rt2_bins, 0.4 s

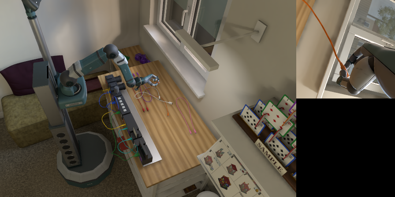R 727 21 1020, 82 -50 -29, 57 78 26, 0, tips 20 35 107, 19 55 107, 6 45 62. Base. Camera 213 -1234 2351, 21 63 -75, 96 -28 4

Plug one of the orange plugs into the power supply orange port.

0 119 153 214 115 78 138 255 128 128 128 128 128 128 128 128 128 128 128 128
